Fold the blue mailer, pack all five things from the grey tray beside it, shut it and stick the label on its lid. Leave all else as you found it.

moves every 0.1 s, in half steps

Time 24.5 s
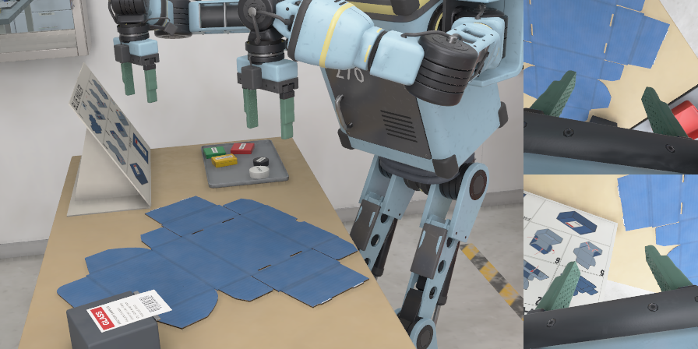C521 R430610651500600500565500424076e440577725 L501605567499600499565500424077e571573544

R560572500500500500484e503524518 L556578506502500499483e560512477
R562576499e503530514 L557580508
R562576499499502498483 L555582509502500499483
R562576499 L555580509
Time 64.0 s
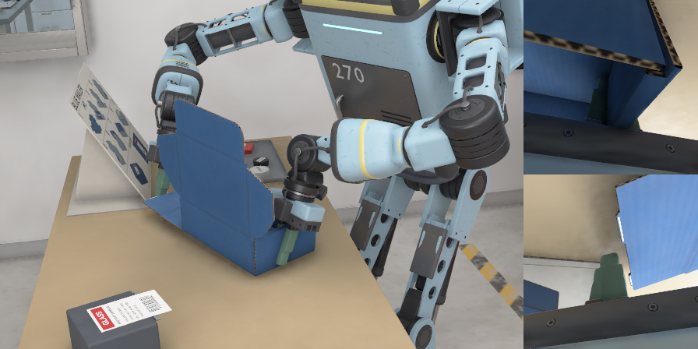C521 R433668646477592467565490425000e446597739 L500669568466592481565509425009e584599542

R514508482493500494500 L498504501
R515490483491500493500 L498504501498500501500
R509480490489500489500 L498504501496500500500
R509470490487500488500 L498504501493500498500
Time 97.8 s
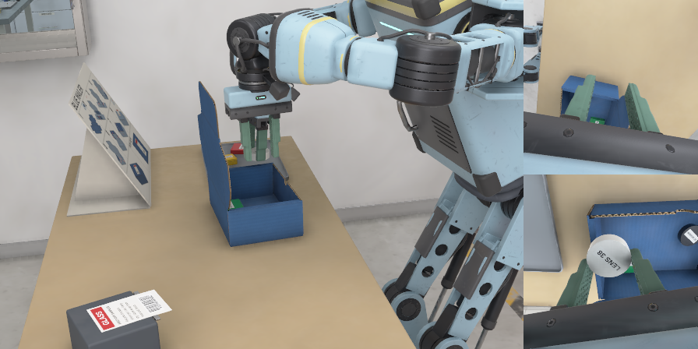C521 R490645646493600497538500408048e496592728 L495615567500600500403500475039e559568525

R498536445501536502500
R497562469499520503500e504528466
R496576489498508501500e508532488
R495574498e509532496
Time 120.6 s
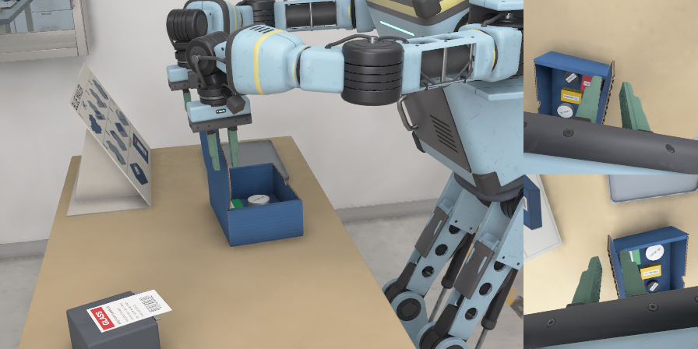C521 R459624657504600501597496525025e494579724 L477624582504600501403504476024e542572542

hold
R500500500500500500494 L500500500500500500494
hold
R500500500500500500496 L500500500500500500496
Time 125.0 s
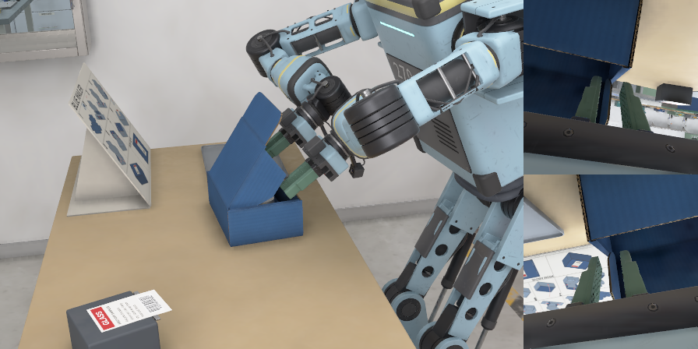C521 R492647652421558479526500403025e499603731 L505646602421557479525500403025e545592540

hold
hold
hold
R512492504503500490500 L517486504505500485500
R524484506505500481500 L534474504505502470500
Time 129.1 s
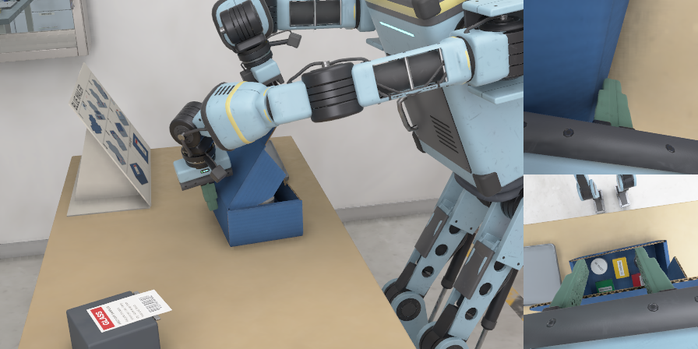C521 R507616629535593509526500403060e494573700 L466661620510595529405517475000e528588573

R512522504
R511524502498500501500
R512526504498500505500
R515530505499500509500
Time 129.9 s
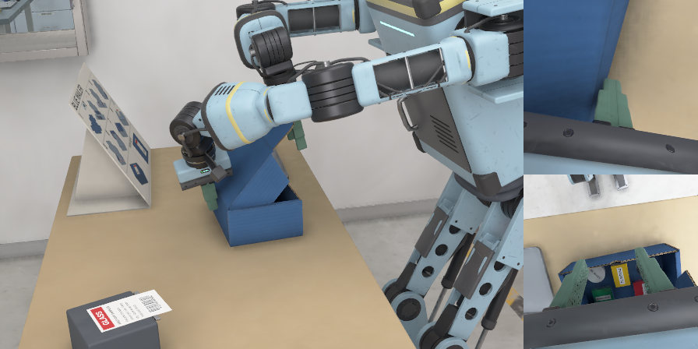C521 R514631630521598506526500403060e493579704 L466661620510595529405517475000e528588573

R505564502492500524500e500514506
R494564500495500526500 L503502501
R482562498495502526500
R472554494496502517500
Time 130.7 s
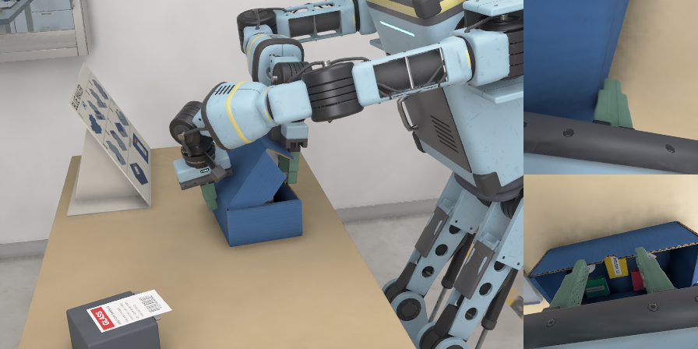C521 R507650628490599497526500404060e494584705 L466661620509595529405517475000e528588573

R476508494497502510500
R484504498498502507500
R494502500500502504500
R510492505500502506500
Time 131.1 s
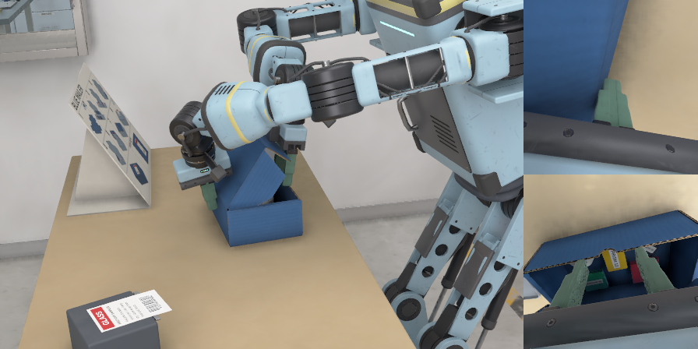C521 R505651628483598495525500403060e494584705 L466661620509595529405517475000e528588573

R527480509499500509500
R539470511496500512500e499476496
R545462510497500514500e499470487
R545452510497500514500e500468485
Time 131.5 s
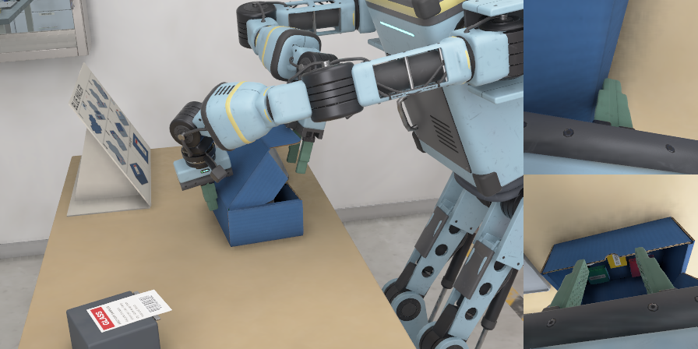C521 R514644630474596493525500403060e494580703 L466661620510595529405517475000e528588573

R540444508497500514500e500466485
R526436507497500514500e502458484
R510434503498500516500
R488430496496500517500
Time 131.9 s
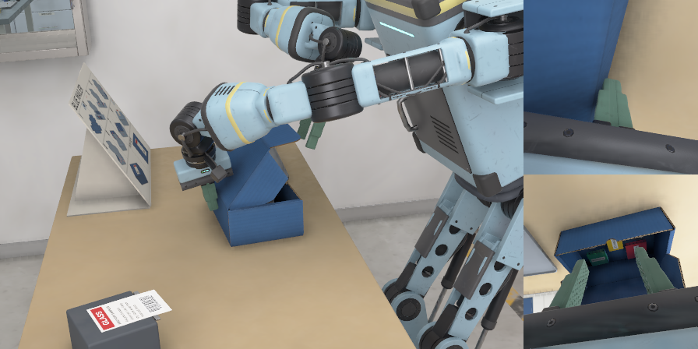C521 R518630631463592490526500403060e494571700 L466661620510595529405517475000e528588573

R474432493497500519500
R465436492495500519500
R461440489495500519500
R461454489497500519500
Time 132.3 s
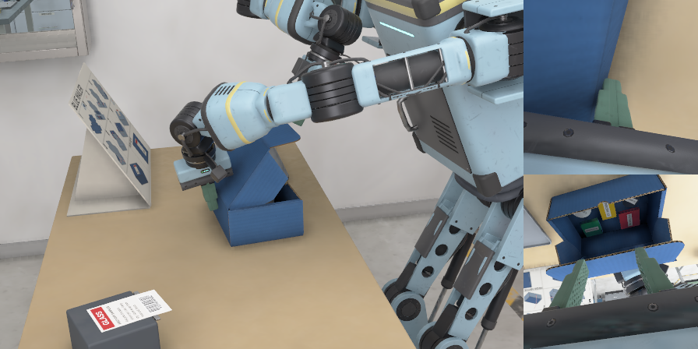C521 R510616629450586487526500403060e495562701 L466661620510595529405517475000e528588573

R464468490497500519500e505472502
R476486494
hold
hold
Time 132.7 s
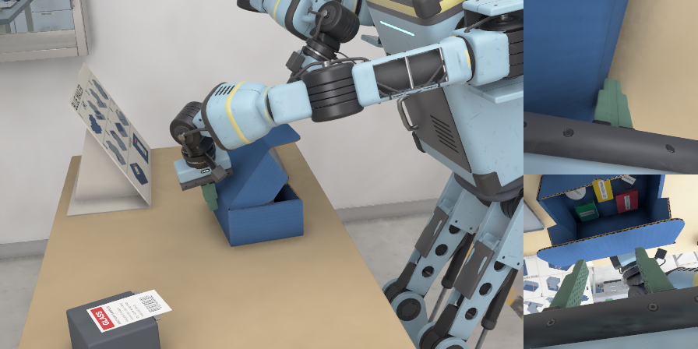C521 R506614628445582486526500403060e495559702 L466661620510595529405517475000e528588573

hold
R494514502
R490528502
R487532501
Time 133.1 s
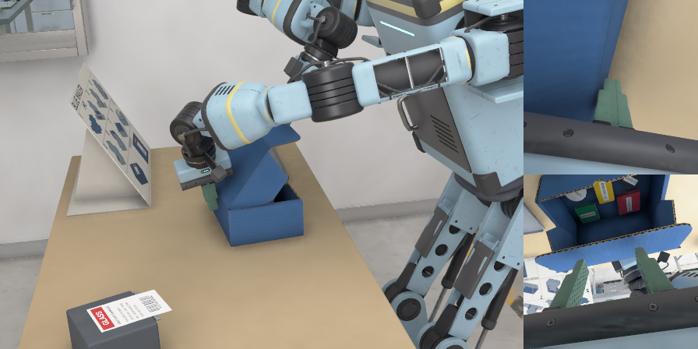C521 R505617629445582486526500403060e495561702 L466661620510595529405517475000e528588573

R490528497
R500530500 L497500499500500504500
R510536503 L497498499498500511500
R512542504 L497498499497498514500
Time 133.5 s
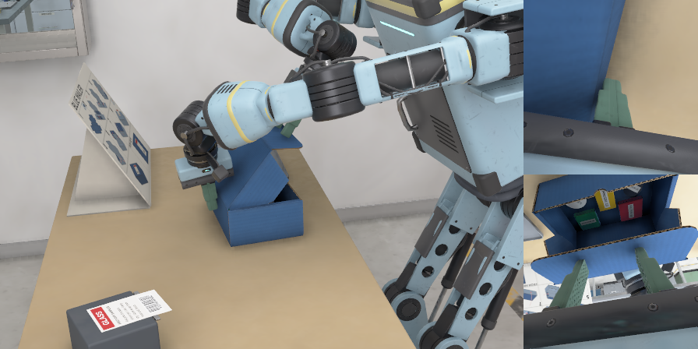C521 R505624629445582485526500403060e494565702 L466661620504596528404512475000e529587571

R510542503e499518492 L497500499497500514500
R503542501 L496500500497500514500
R500540500 L496498501496500512500
R497538499 L498504501497500510500
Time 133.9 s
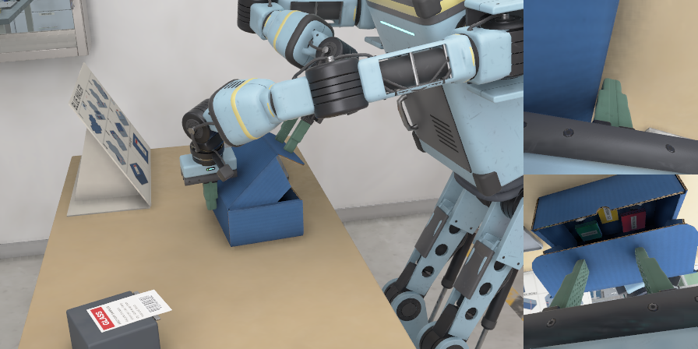C521 R506632629445582485526500403060e494570700 L465661620496597526403503474000e530585567

R493536498 L500510500498500505500
R489534498 L501514497
R489532498 L500516500500500500500
R486524497 L501518502
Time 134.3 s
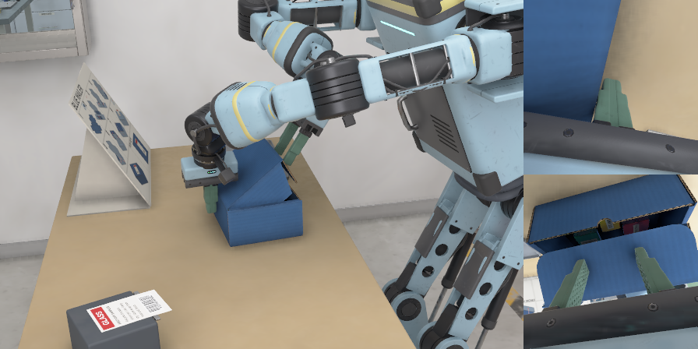C521 R505639629445582485526500403060e494574700 L465663619494597525403500474000e530585567

R484520498 L501516502
R484516498e499502498 L501516502
R489516498 L501516502e500502500
R493518498 L501518502
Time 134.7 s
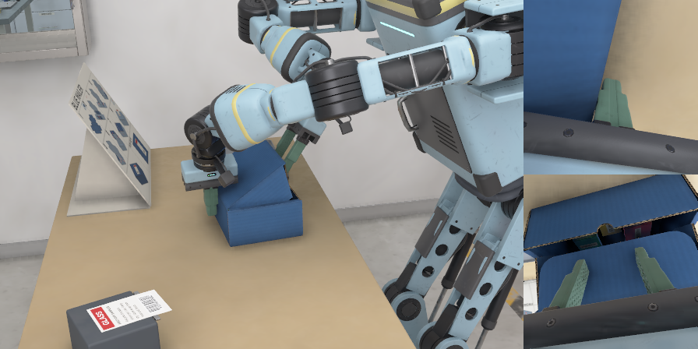C521 R503643628445582485526500403060e494576700 L465664619494597525403501474000e530586567

R497518499 L501520502501500504500
R501522502 L498524501500500506500
R503520501 L497524499497500510500
R503518501 L496522500498500511500
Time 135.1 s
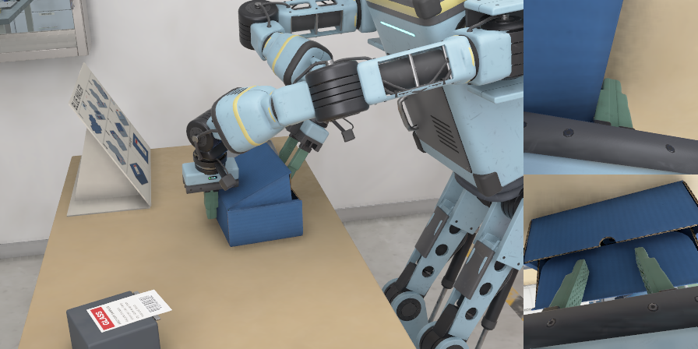C521 R505647628445582485526500403060e494579699 L465666619492597524403499474000e530587567

R503516501 L494520500500500511500
L496520500501500508500
R496502500
hold
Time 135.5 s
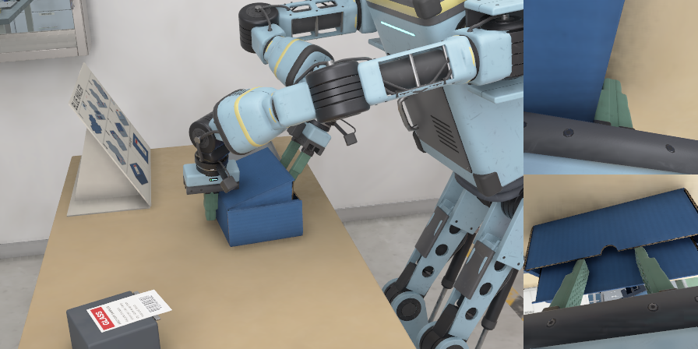C521 R506650629445582485526500403060e494581698 L464667619489597523404495474000e530587567

hold
hold
R505486502502500493500
R515472505504500483500
R514456503506500476500
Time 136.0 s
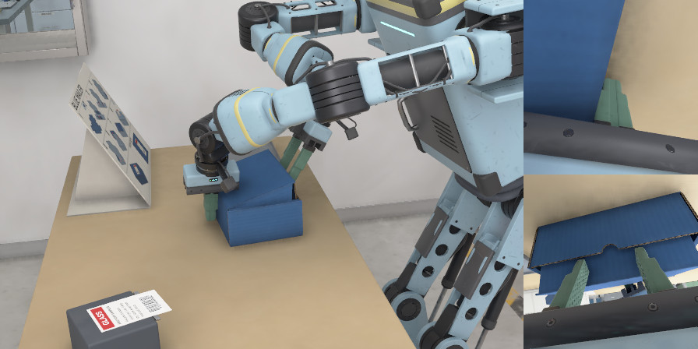C521 R508647629450586487526500403060e494579700 L464668619489597523404495474000e530587567

R509448501507500474500e497464520
R490454497507500474500e497466520
R471468492508500476500
R461490489506500478500 L500508500
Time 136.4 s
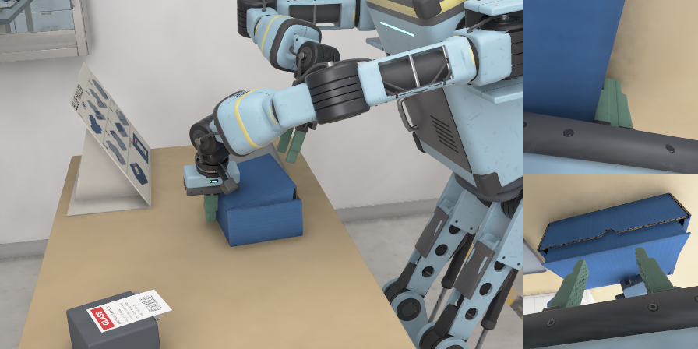C521 R507638629465593491526500403060e493574704 L464668619488597523404495474000e530587567

R461502489503500481500 L497504499
R476524494502500484500 L497490497502500495500
R493536498502500489500 L495474498505500485500
R503544501503500492500 L494456500505500485500
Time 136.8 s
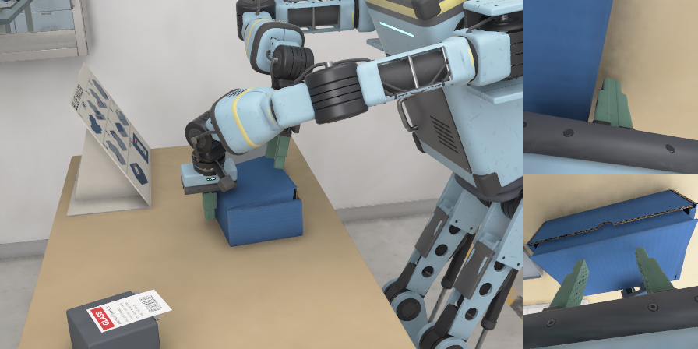C521 R501641627478597494526500404060e493577705 L464666619492597524403498474000e530587568

R504544500502500493500 L495444498505500490500
R504538500502500495500 L495434498e499462496
R503534501500500496500 L495430498499500503500e500452489
R501528502 L496430500498500505500e501452487
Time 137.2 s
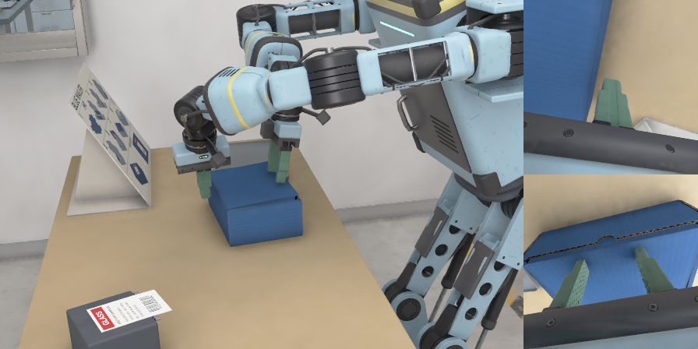C521 R502650628483598495526500404060e493582705 L462652619497597526403504474000e529580567

R501524502500500500500 L496438500498500505500e504460488
R500514500 L496450500500500504500
R500504500 L497466499
R503488501 L499486498500500500500
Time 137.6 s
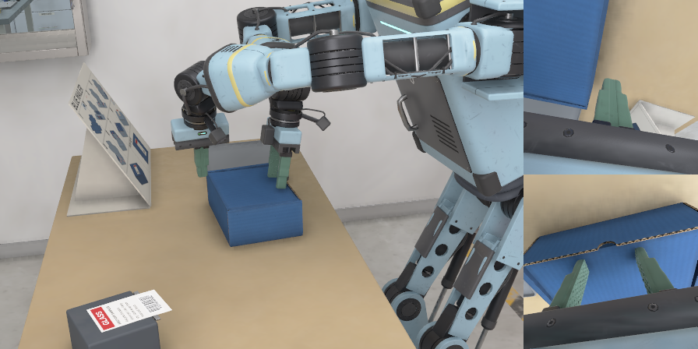C521 R502652628483598495526500404060e494583705 L462641619494597525403500474000e530573565

R504466500
R504448500e498466501
R507444502e499462503
R507450502
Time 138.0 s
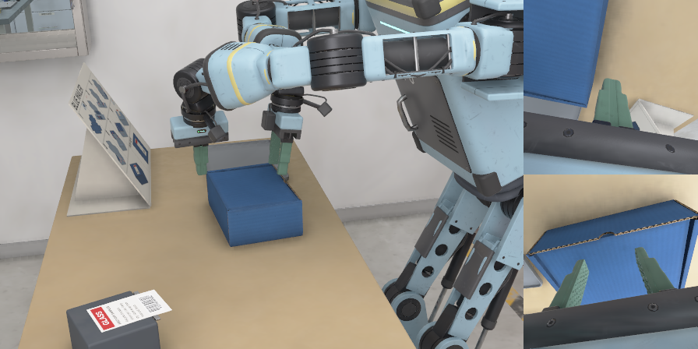C521 R503644628483598495526500404060e493578705 L462640618494597525403500474000e530573565

R504466500
R503482501
hold
hold
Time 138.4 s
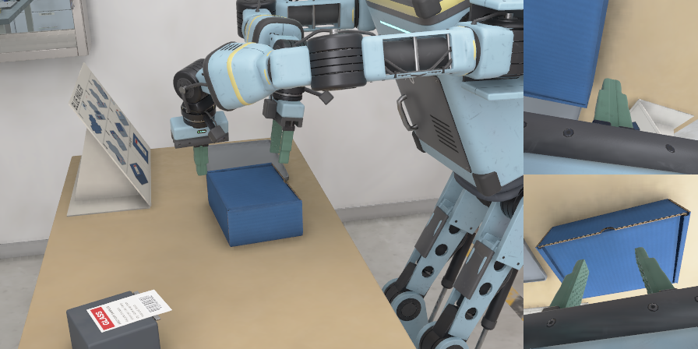C521 R504638628483598495526500404060e493575706 L462640618494597525403501474000e530573565

hold
R490500502500486500495 L500498483497498503500
R480498504498472501500 L498496462495496509507
R474496506498466501495 L496494439492494512500
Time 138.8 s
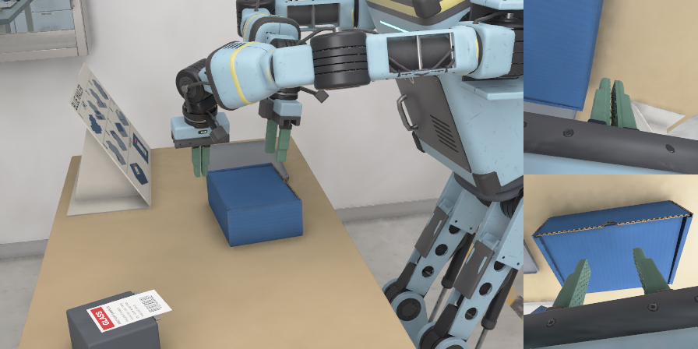C521 R501638629484598492539499408051e493575708 L461640613489597522404496472004e531572562

R476498505498464501500 L496494424488494513504e523476450
R476498505498464501495 L497490415487492516500e528470446
R476496505498464501500 L497490409487492516504e529474448
R474494506498464501495 L495490405485490517500e533476448
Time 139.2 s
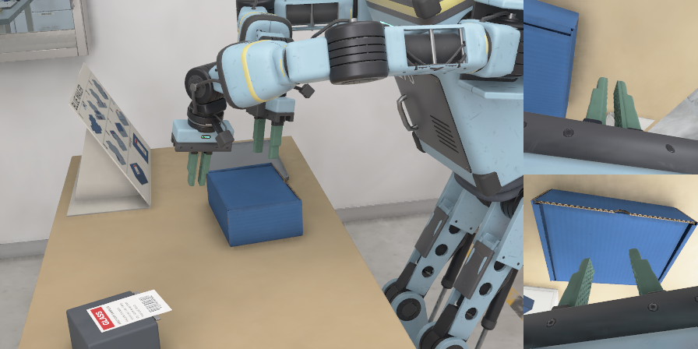C521 R495637630486598487562499422041e493575713 L460637594477597512407482468010e537566551

R476498505498466501500 L496492403485490517500e534480450
R477498507498466501496 L497494405486492518500e533484453
R479496506498464501500 L494492402486492518506e535484456
R479498506498464501495 L496498403485490517500
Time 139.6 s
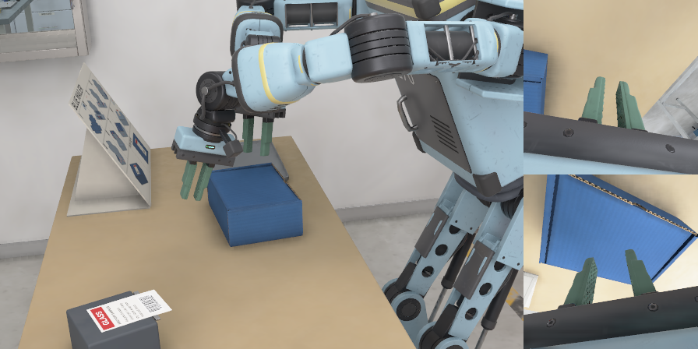C521 R491636631489598482581498441032e493575718 L460636573463593499413466464016e544563541

R476498505498466501500 L496498403486490518500
R477498507498466501495 L497504405486490518500
R477496507498464501500 L496504403485490517505e531498469
R479496506498464501496e501498513 L495504405485492517500e528502474
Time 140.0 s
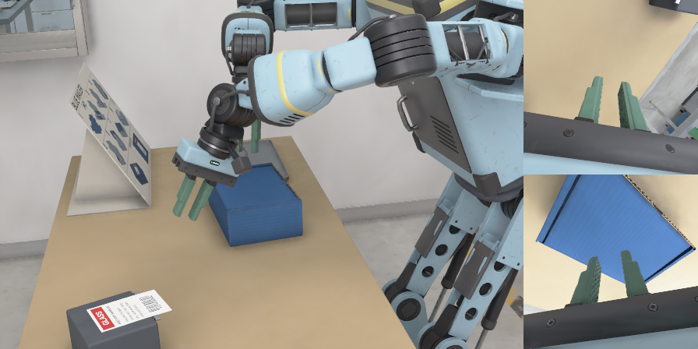C521 R486636632494597479593498464023e493576721 L459637553452587487421451463021e551562533

R477498507498466501500e502498510 L497506405486492518503e528506472
R476496505498466501495e502500510 L498510402486490518500e531522469
R477498507498464501500e501504508 L497512405486490518503e531534469
R477498507498464501496 L496512407485492517500
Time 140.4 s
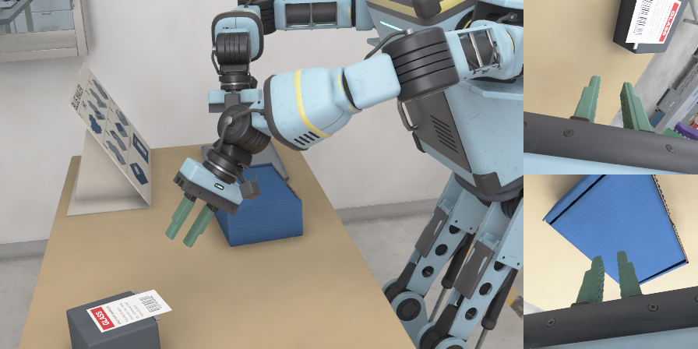C521 R481635634500597476599498490014e493576723 L458639532443578474431437464027e558566526

R479498506498466501500 L496510413485492517500
R479498506498466501495 L499510421487492516500
R477496507498466501500 L500508434490494513503
R479496506498468501500 L498506451493496509500
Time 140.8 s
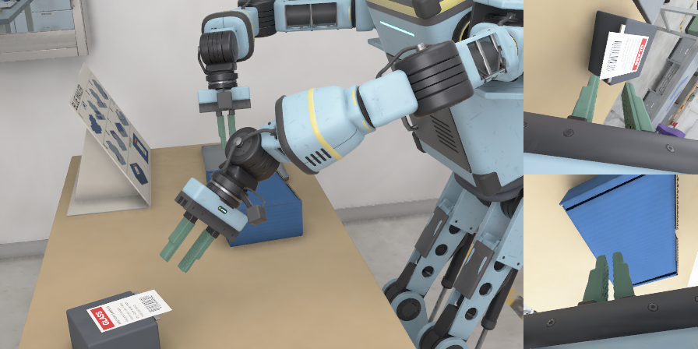C521 R476634635505597475599498515008e494578724 L458640516437569465440428466030e562571523

R483498507498470501500 L498504468496496506500
R489500504498482501500 L500502485
hold
R500500500500500500503 L500500500
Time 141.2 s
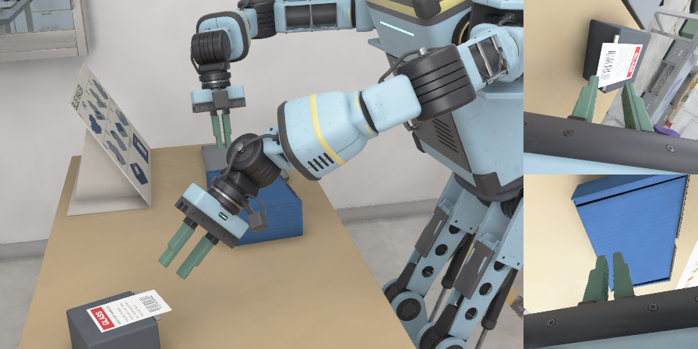C521 R474634636508596475597499526008e494579724 L458641513436567463442426466030e563573522

R500500500501500502503 L500500500498500501500
R500500500501500502496
R500500500500500500500
hold
hold
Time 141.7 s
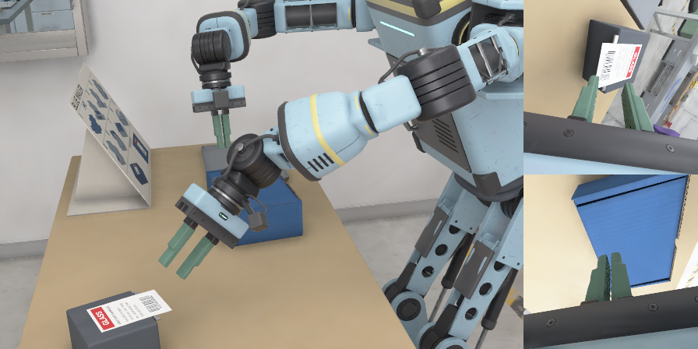C521 R474634636508597475597499526004e493579724 L458641513436567463442426467030e563573522

L497518497495500510500
L493536494490502519500
L493548492486502525500
L488542492485502527500
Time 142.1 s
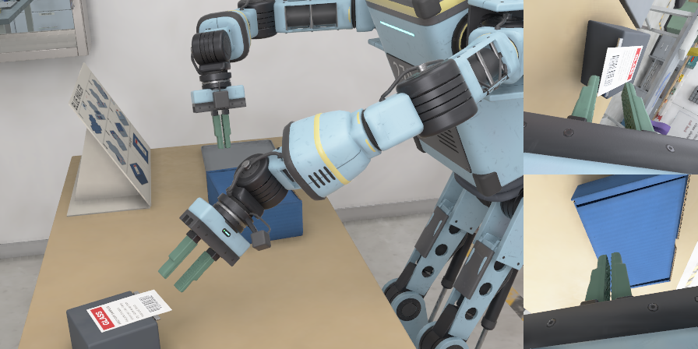C521 R474634636508597475597499526004e494579724 L457647512428557459451418472030e563580522

L484534491489502521500
L477520490492502514500e484530515
L473512487494500511500
L476508488495500509492
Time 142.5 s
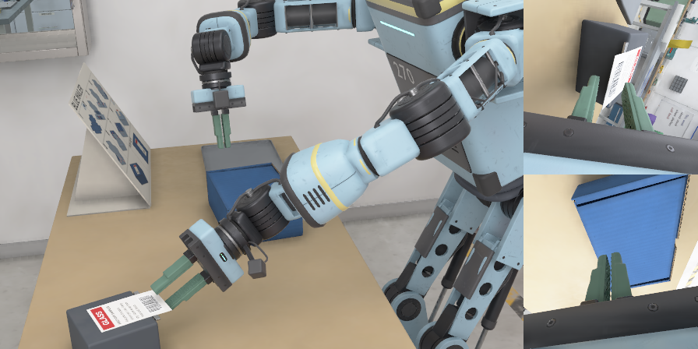C521 R474634636508597475597499526004e494578724 L452652510422544456461410479030e561588525

L486502492497500508500
L495494498498500505485
L502494499497500503500
L502494499497500503500
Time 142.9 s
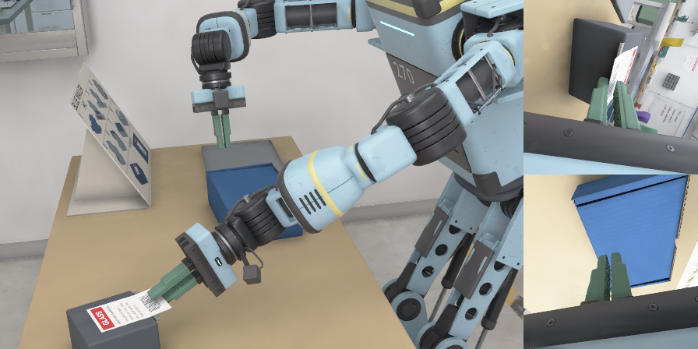C521 R474634636508597475597499526004e494579724 L450652508420540455465408481009e561591525

hold
hold
hold
L500500500500500500491
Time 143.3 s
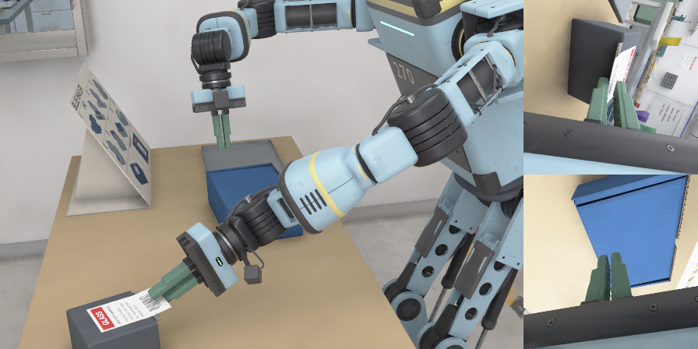C521 R474634636508597475597499526004e494579724 L451651508420539455466408481009e561591525

hold
hold
hold
hold
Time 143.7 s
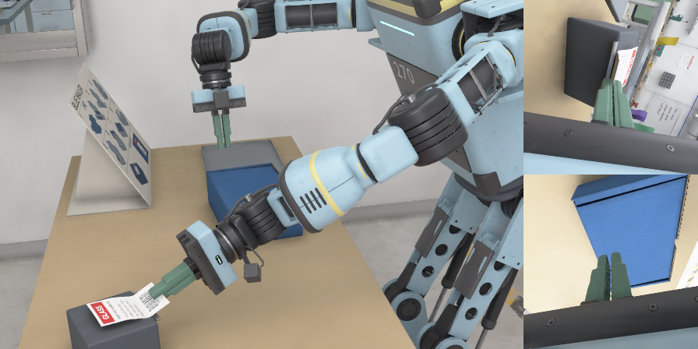C521 R474634636508597475597499526004e494579724 L450650508419538455467407482000e561591525

hold
L501500502
L501490502
L501476502
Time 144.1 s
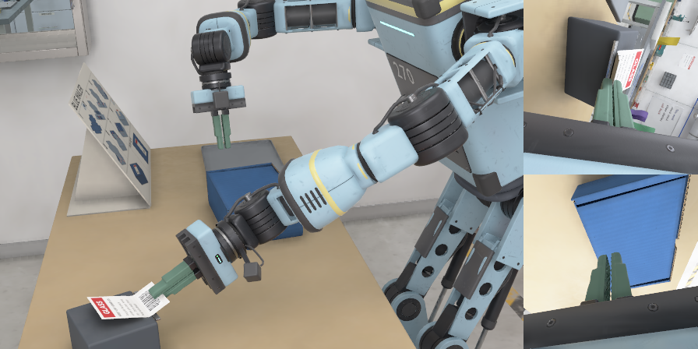C521 R474634636508597475597499526004e493579724 L450650508419538455466408482000e561590525

L499462498
L497456497501500497500
L494452496503500497500
L492448497503500497500e500460496
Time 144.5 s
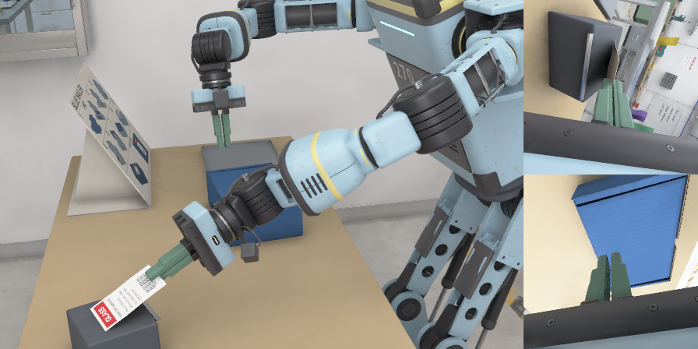C521 R474634636508597475597499526004e494579724 L450640508420540456465408480000e562584523

L492448497e499460496
L492454497501500497500
L497468497
L497478497
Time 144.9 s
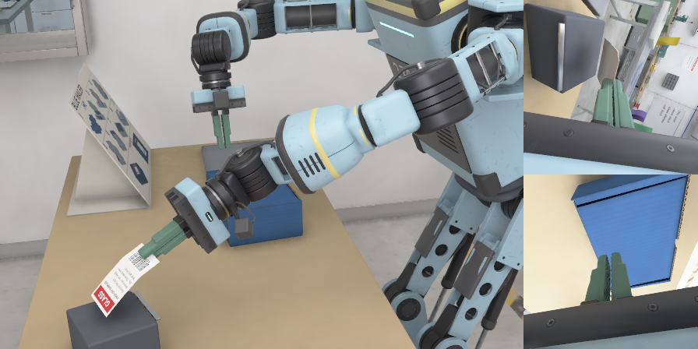C521 R474634636508597475597499526004e493579724 L448631508421542456463409480000e562577522

hold
hold
hold
L509500522
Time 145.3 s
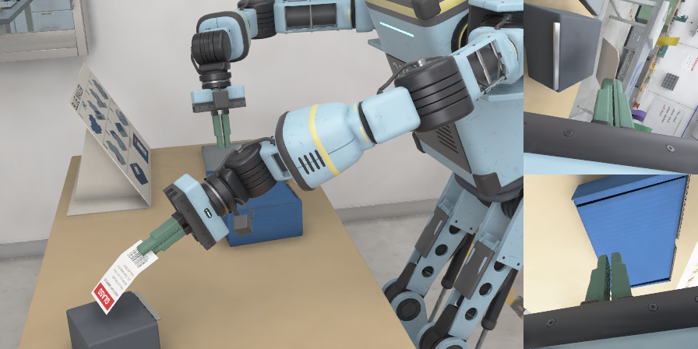C521 R474634636508597475597499526004e493579724 L448630507421542456463409479000e562577522

L518500547500502500500
L528498573500504500500
L533498590500506500500
L535498600500506500500e504494499
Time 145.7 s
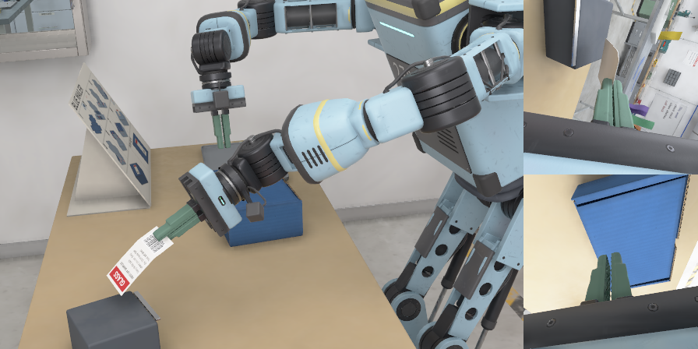C521 R474634636508597475597499526004e493579724 L454630522419542458463409481000e565577521

L538500603498506501500e495494504
L539498605499506503500e491498506
L539502605500506500500e488504507
L537500606500506500500e481504512
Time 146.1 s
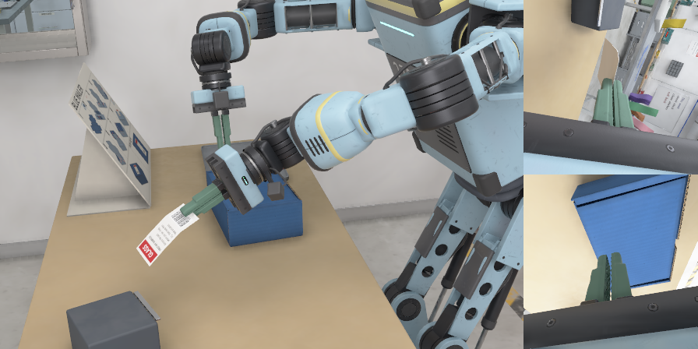C521 R474634636508597475597499526004e493579724 L462630544417541462462409483000e563576522

L536500604500506500500e473504519
L538502603500506500500e468506523
L538502603500506500500e462508530
L538504603498506501500e456512536
